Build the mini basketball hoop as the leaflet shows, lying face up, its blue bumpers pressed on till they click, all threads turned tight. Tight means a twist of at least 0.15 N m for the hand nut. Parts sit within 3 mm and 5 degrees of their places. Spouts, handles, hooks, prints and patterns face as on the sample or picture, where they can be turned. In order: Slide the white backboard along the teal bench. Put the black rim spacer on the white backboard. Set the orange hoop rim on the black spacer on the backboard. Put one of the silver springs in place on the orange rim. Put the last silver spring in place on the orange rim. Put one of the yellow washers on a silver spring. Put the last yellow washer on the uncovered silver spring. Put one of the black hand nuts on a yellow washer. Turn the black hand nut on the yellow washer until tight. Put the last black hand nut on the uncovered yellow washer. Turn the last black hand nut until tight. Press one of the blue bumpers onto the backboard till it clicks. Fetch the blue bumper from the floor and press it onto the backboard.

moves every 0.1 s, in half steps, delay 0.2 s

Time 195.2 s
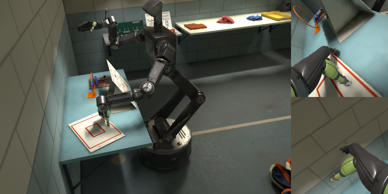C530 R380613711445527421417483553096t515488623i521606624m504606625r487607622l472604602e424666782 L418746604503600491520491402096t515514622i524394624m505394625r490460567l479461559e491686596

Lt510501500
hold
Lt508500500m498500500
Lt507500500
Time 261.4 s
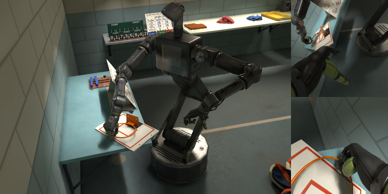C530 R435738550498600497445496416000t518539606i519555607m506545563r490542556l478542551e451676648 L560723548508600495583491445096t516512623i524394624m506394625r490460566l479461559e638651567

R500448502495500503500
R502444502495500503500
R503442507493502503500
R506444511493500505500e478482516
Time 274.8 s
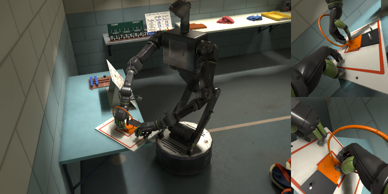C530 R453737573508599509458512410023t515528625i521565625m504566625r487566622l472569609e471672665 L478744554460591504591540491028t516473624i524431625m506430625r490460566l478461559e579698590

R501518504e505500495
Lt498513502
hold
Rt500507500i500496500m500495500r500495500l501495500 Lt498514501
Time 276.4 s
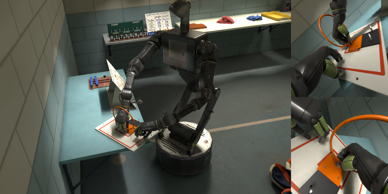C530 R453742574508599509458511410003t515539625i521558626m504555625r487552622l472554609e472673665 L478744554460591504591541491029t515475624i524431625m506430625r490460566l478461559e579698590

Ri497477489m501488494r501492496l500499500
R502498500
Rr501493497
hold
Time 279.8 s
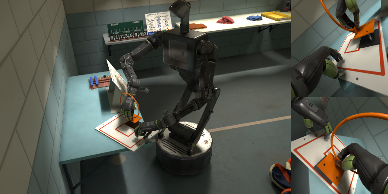C530 R461729588500600501455501411000t517542624i521558626m505554625r488550621l472552609e455672685 L478744554460591504591541491029t515475624i524431625m506430625r490460566l478461559e579698590

R502504500501496496500
R502506500500496498500
hold
hold
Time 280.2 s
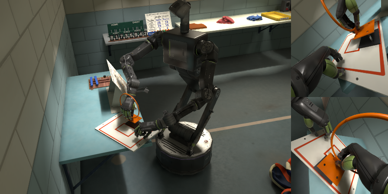C530 R461730588502600501457502410000t517542624i521558626m505554625r488550621l472552609e455672685 L478744554460591504591541491030t515475624i524431625m506430625r490460566l478461559e579698590

hold
R500498500 Lt499514501
R500500500498500500500
R502500500t498538478r501497499
R502500500
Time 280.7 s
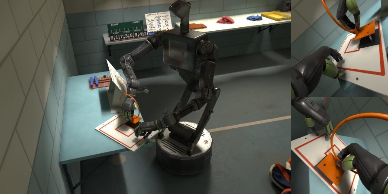C530 R461731588501600501457501410000t517542624i521558626m505554625r488550621l472552609e455673685 L478744554460591504591541491029t515475624i524431625m506430625r490460566l478461559e579698590

R502502500
R500502500 Lt499513502
R500502500
R500502500
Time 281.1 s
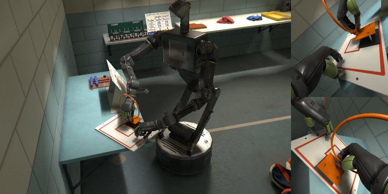C530 R461732588501600500457501410000t517542624i521558626m505555625r488551621l472552609e455673685 L478744554460591504591541491029t515475624i524431625m506430625r490460566l478461559e579698590

hold
hold
hold
R500506502 Lt498514501
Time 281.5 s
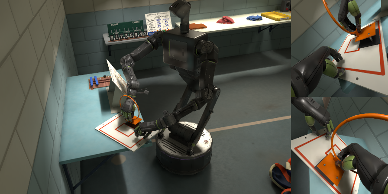C530 R461733588501600500457501410000t517542624i521558626m505554625r488550621l472552609e455674685 L478744554460591504591541491029t515475624i524431625m506430625r490460566l478461559e579698590

R502518502
R502524502
R502522500t497538478
R500518500
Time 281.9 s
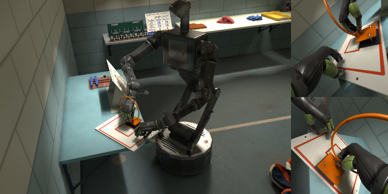C530 R461736588502600500457501410000t517542624i521558626m505554625r488550621l472552609e456675685 L478744554460591504591541491029t515475624i524431625m506430625r490460566l478461559e579698590

R500514500
hold
hold
hold
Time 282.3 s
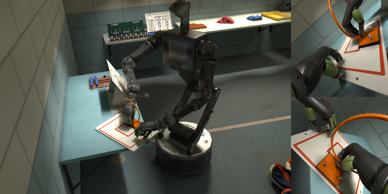C530 R461740588501600500457501410000t516542624i521558626m505554625r488551621l472552609e457677685 L478744554460591504591541491029t515475624i524431625m506430625r490460566l478461559e579698590

R500498500t497521491i499487495m500494497r500498499
Rt501500500i500499500m500499500r500499500
Rt500498500i500502500m500502500r500502500l500502500
R502496502t500496500i500504500m500504500r500505500l500505500
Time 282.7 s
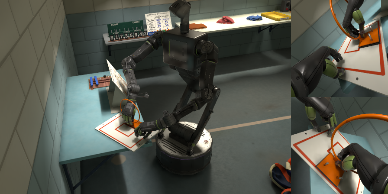C530 R461740588501600500457501410000t516541624i521558626m505554625r488550621l472552609e457677685 L478744554460591504591541491029t515475624i524431625m506430625r490460566l478461559e579698590

Rt499489499i500510499m500511500r500513500l500515500
Rt498487499i500511499m500511500r500510500l500513500
Rt498491499i500505499m500506500r500510500 Lt498515501
Rt499497500i500498500m499501500l501504500
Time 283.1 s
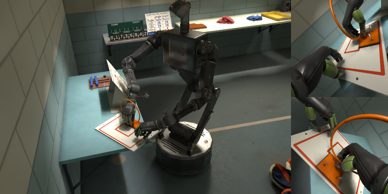C530 R461740588501600500457501410010t517536625i520563626m505559625r488556621l472558609e457677685 L478744554460591504591541491029t515475624i524431625m506430625r490460566l478461559e579698590

Rr499503500
R500498500
R500492500
R502482500
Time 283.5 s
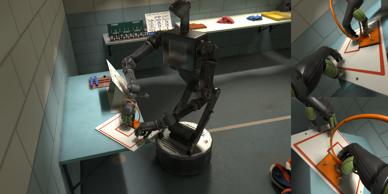C530 R461740588501600500457501410023t515528624i521566625m504565625r488565621l473568609e457677685 L478744554460591504591541491029t515475624i524431625m506430625r490460566l478461559e579698590

R505472507
R509462520 Lt499514502
R517464540e476484532
R528478560e474492546
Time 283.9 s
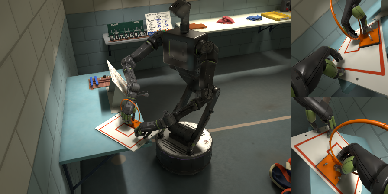C530 R461737589501600500457501410023t515528624i521565625m504565625r487565621l473568609e456676686 L478744554460591504591541491030t515475624i524431625m506430625r490460566l478461559e579698590

R531492564e479502549
R525498555e487506540 Lt498514501
R516498533e492502525
R508500514
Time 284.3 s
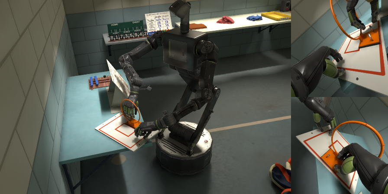C530 R467731601501600500457500410023t515528624i521565625m504565625r487565621l473568609e450675697 L478744554460591504591541491029t515475624i524431625m506430625r490460566l478461559e579698590

hold
hold
hold
Lt499515501
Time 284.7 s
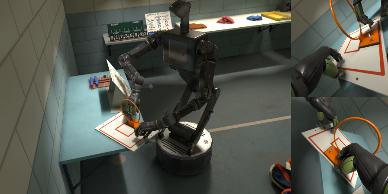C530 R468732604501600500457500410023t515528624i521565625m504565625r487565621l473568609e450675698 L478744554460591504591541491029t515475624i524431625m506430625r490460566l478461559e579698590

Rt500499500i501502501m500501500
Rt500491502i501512503m500507502r501496498l500499499
Rt499477502i502526502m501520503r502482485l503487494
Rt500466499i502531499m502532501r502475467l506475480
Rt500469497i502528497m502533499r502480452l506474463
Rm502523497l503485458
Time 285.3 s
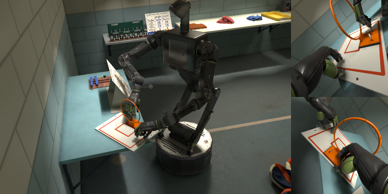C530 R468731604501600500457500410041t515519626i522578628m504573627r488559617l473564608e450675698 L478744554460591504591541491030t515475624i524431625m506430625r490460566l478461559e579698590

Rm501511498r500499482
Rr500500496 Lt499514501
Ri500501500r500501496l500500496
R500496502t500504501i500495501m500495500
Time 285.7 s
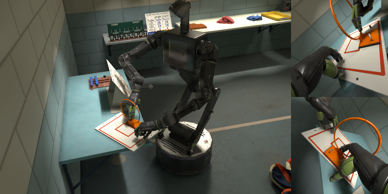C530 R468731604501600500457500410096t515489623i524605624m506606625r490539570l479539563e450675698 L478744554460591504591541491030t515475624i524431625m506430625r490460566l478461559e579698590

R496484513500498502500t500511501i500484501m500488500
R491468529497494506500t500513501i500485501m500488500
R482448546494490509500t500513500i500488500m500488500
R475434561494486513500t500511500i500488500m500488500
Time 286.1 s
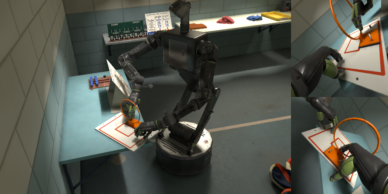C530 R467729606500600500458500409086t515495624i524595626m506598625r490540567l479539559e448673701 L478744554460591504591541491029t515475624i524431625m506430625r490460566l478461559e579698590

R472426568496484513500t500513500i500488500m500488500
R469426572496484513500t500513500i500488500m500488500
R467426571498486514500t500511500i500488500m500488500e481446586
R465428573498486514500t500510500i500488500m500488500e489444587
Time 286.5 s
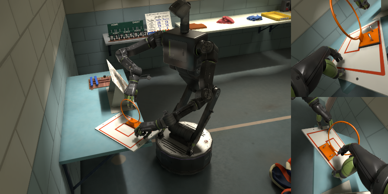C530 R462717617492600495466493406060t515508624i524581625m506585625r490540567l479539559e444667713 L478744554460591504591541491030t515475624i524431625m506430625r490460566l478461559e579698590

R462432575498488514500t500509500i500495500m500488500
R460434576500488514500t500510500i500494500m500495500 Lt499513502
R458438576500490512500t500503500m500495500
R456442574500492512500t500504500m500497500
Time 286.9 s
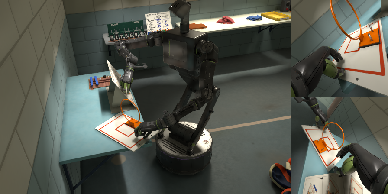C530 R453700635481598491479487403031t515523625i524568626m506569626r490540567l479539559e442654738 L478744554460591504591541491030t515475624i524431625m506430625r490460566l478461559e579698590

R462452562500496510500t501505499i500497499m500495499r500500499
R471462548503498509500t500503500i500500499m500498500
R477472539503498505500t500501500i500501500
R477476537501498504500
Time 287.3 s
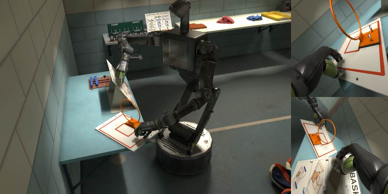C530 R445690648474596489484485402022t515528624i524564625m506565625r490540566l479539559e445648752 L478744554460591504591541491029t515475625i524431625m506430625r490460566l478461559e579698590

R469470547501500506500
R460462564503500509500
R454460577502502511500
R449462582502502511500
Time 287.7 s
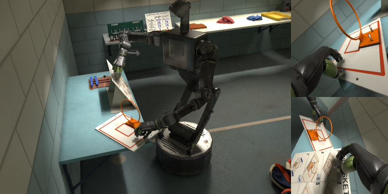C530 R437683660469595490486486402021t515529624i524565625m506565625r490540566l479539559e453644766 L478744554460591504591541491030t515475625i524431625m506430625r490460566l478461559e579698590

R448464584503504509500
R446466586503506509500 Lt500514501
R448472586501508508500
R448478588501510506500e555496546
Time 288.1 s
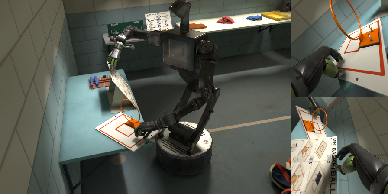C530 R426675678462592492485486402022t515529624i524565625m506565625r490540566l479539559e465641780 L478744554460591504591541491030t515475625i524431625m506430625r490460566l478461559e579698590

R447486590501512504500e552502540
R449490591501512504500e549504533
R451498593501512504500
R453504595502514502500
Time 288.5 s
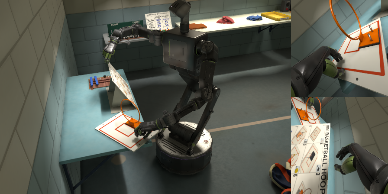C530 R416671696458591495480485403022t515529624i524565625m506565625r490540566l479539559e474640787 L478744554460591504591541491030t515475624i524431625m506430625r490460566l478461559e579698590

R459512592500514500500
R464520587500512498500 Lt501513500
R474520568500510498500
R483518548500508498500
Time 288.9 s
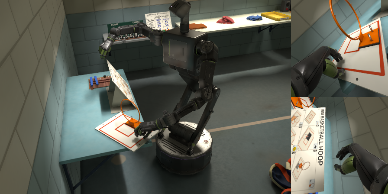C530 R405673719457590499470485406022t515529624i524565625m506565625r490540566l479539559e486640794 L478744554460591504591541491030t514475624i524431625m506430625r490460566l478461559e579698590

R486518542500508498500
R488522547498508498500 Lt501513502
R485534560497510493500
R485550574497510491500e513516506 Lt501512502
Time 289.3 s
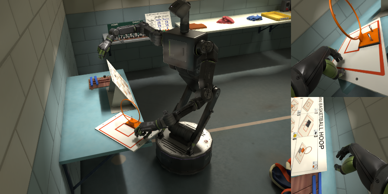C530 R401677729459591501465485408022t515529624i524565625m506565625r490540566l479539559e488640795 L478744554460591504591541491030t515475623i524431625m506430625r490460566l478461559e579698590

R488560581498512489500e513518506 Lt502512502
R490566581498512487500e510520502
R492570578499510486500
R495574574497510483500
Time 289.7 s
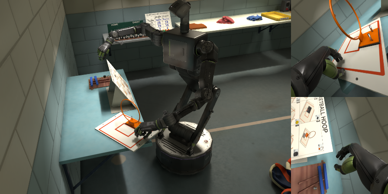C530 R398689747465594502456485412022t515529624i524565625m506565625r490540566l479539559e492644797 L478744554460591504591541491029t515475623i524431625m506430625r490460566l478461559e579698590

R497578573497510483500 Lt502512502
R498578571497510483500
R500580569497510481500
R500580567498510479500
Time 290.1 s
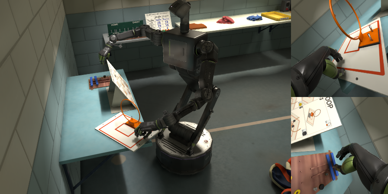C530 R397706764477597501448489415022t515529624i524565625m506565625r490540566l479539559e490649795 L478744554460591504591541491029t515475624i524431625m506430625r490460566l478461559e579698590

R501580565500508480500
R501578561500508480500
R499562551499506484500 Lt503512502
R500542536500504488500e461530471
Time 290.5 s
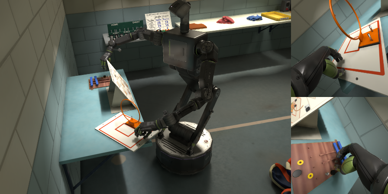C530 R397724778492600500441495419022t515529624i524565625m506565625r490540566l479539559e481654791 L478744554460591504591541491029t515475624i524431625m506430625r490460566l478461559e579698590

R500522520
R503506507500502498500
hold
Lt502513502
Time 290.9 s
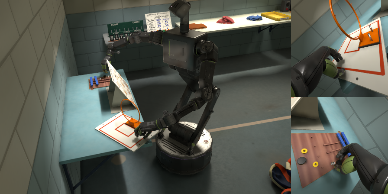C530 R397733785500600498439499421022t515529624i524565625m506565625r490540566l479539559e476658787 L478744554460591504591541491029t515475624i524431625m506430625r490460566l478461559e579698590

hold
hold
R501498496
R501496494
hold
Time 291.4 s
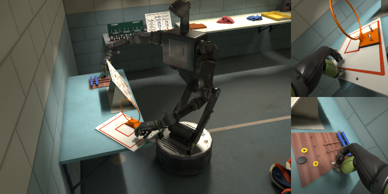C530 R397733785500600498439499421022t515529624i524565625m506565625r490540566l479539559e476658787 L478744554460591504591541491029t515475625i524431625m506430625r490460566l478461559e579698590

hold
Lt502514501
hold
R502504498
R502518498e499530492
R500528498e503560484
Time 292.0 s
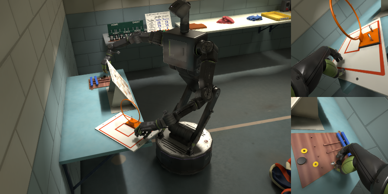C530 R397733785500600498439499421022t515529624i524565625m506565625r490540566l479539559e476658787 L478744554460591504591541491029t515475625i524431625m506430625r490460566l478461559e579698590

R501532496e502564480 Lt502514501
R503528496e498550479
R503524496e495536481
R501520496e493528481
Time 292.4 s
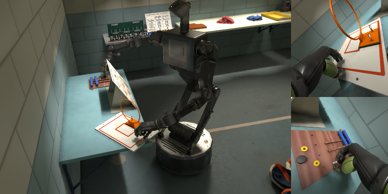C530 R397739785500600498439499421022t515529624i524565625m506565625r490540566l479539559e476670783 L478744554460591504591541491030t515475624i524431625m506430625r490460566l478461559e579698590

R503512496
Lt502514501
hold
hold
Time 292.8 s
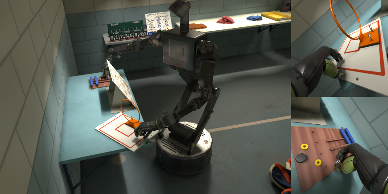C530 R397743785500600498439499421022t515529624i524565625m506565625r490540566l479539559e476673781 L478744554460591504591541491030t515475624i524431625m506430625r490460566l478461559e579698590

Rt500505500i500495500m500495500
hold
Rt500505500i500495500m500494500 Lt502513501
Rt500505500i500495500m500494500
Rt500504500i500495500m500494500
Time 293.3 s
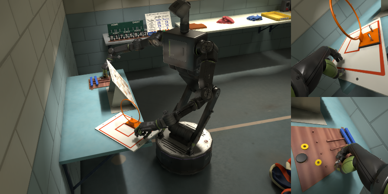C530 R397743785500600498439499421015t515532624i524562625m506561626r490540566l479539559e476673781 L478744554459591504591541491030t515475624i524431625m506430625r490460566l478461559e579698590

Rt500501500i500495500m500499500
Rt500499500i500494500m500500499
Rt500502499i500498500m500498499
Rt500508498i499498499m500495499
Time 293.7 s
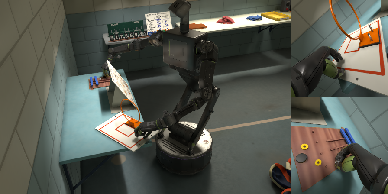C530 R397743785500600498439499421007t515535625i524556626m506557626r490540566l479539559e476673781 L478744554459591504591541491030t515475624i524431625m506430625r490460566l478461559e579698590

Rt501512497i499498498m500494498r500500497l501500498
hold
Ri499496498r500500497l501501497
Rr500500497
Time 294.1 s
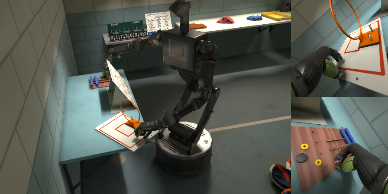C530 R397743785500600498439499421005t515536624i524556626m506556626r490540565l479539559e476673781 L478744554459591504591541491030t515475624i524431625m506430625r490460566l478461559e579698590

Rm499494497r500500497l501500498
Rr500500497l500500498
Rr500500497l500500498 Lt503512502
Rl500500498
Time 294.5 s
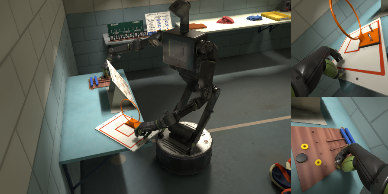C530 R397743785500600498439499421004t516536625i524556625m506556626r490540561l479540556e476673781 L478744554459591504591541491030t515475624i524431625m506430625r490460566l478461559e579698590

R502494498t500510497i499495499r500501498l500501498
R503478496r500501498l500501498
R503460496i499495498e512494514
R501450494t500511497r499501499l500501499e516492515
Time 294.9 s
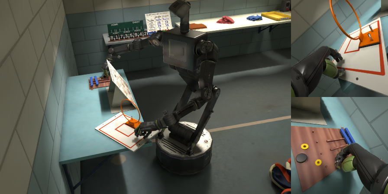C530 R397743785500600498439499421004t516537624i524556626m506555625r490540558l479540553e477672782 L478744554460591504591541491029t515475624i524431625m506430625r490460566l478461559e579698590

R499448484500500502500i499495498m500494497l500501499
R493442462501500506500t501511496r500501499
R488436443500500510500r500502499
R484432428500500514500
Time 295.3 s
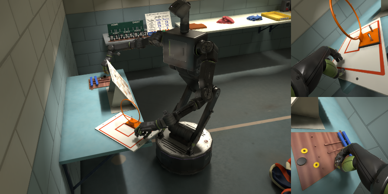C530 R397734783499600499439498421004t515537625i524556625m506555625r490541557l478541551e480671785 L478744554460591504591541491029t515475624i524431625m506430625r490460566l478461559e579698590

R484430420499500516500t500511496i498494498m500493497 Lt502513501
R484428416501500516500
R486428416501500514500
R489430413500498514500
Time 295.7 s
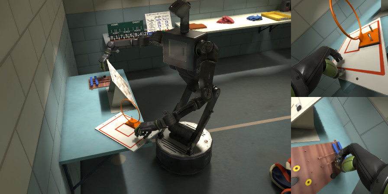C530 R393718767488599499439492421004t516537624i524556625m506555625r490543556l478542551e486668790 L478744554460591504591541491029t515475624i524431625m506430625r490460566l478461559e579698590

R493430411500498514500
R495432412500500514500
R499434413498500514500
R504436411498500514500
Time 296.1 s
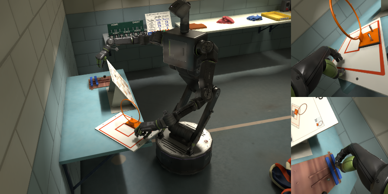C530 R390703749478597500440487421004t516536624i523556625m506555625r490543556l478542551e485663790 L478744554460591504591541491030t515475624i524431625m506430625r490460566l478461559e579698590

R508436408498500512500
R513440407498500510500
R519442406499500508500e473484489
R525446407497500508500e470486485
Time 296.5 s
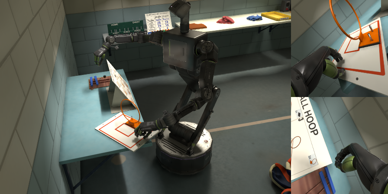C530 R390691732469595500441481421004t516536624i523556625m506555625r490543556l478542551e482660790 L478744554460591504591541491030t515475624i524431625m506430625r490460566l478461559e579698590

R531450406495500505500e468480484
R537456405495500503500e463476479 Lt502512502
R541460406496500501500e461474477
R544466410496500501500e462470475
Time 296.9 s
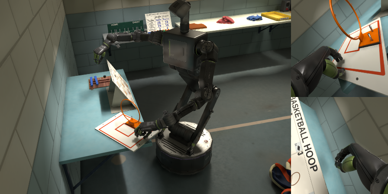C530 R396679710464593498442476422004t516536624i523556625m506555625r490543556l478542551e473655786 L478744554460591504591541491030t515475624i524431625m506430625r490460566l478461559e579698590

R545474419496500499500e465470478
R538482438
R528488454496500497500
R528492456
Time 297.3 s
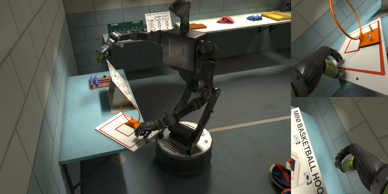C530 R405672692463593495442473423004t516536624i523556625m507555625r490543556l478542551e466648781 L478744554460591504591541491029t515475624i524431625m506430625r490460566l478461559e579698590

R534492447496502497500
R547492429497502495500
R559496419497502493500 Lt501513501
R564504414495504493500e456448439
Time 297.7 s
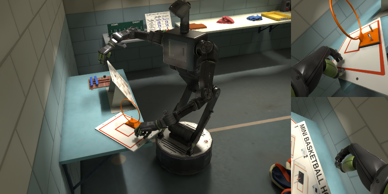C530 R410671683465593494441473424004t516536624i523556625m507555625r490543556l478542551e462645777 L478744554460591504591540491029t515475624i524431625m506430625r490460566l478461559e579698590

R566510414495506491500
R566516416495506491500
R566526416496508489500
R565532420496510489500 Lt501513502
